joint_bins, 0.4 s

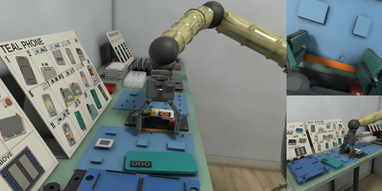R joints 114 7 77 104 -61 -57 -23, 542 292 15, -12 32 -94, 93 36 0, 97. Torso joints 442. Camera 309 859 338, 42 -84 -34, -89 -46 4

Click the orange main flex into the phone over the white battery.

129 128 129 127 130 126 127 199 128
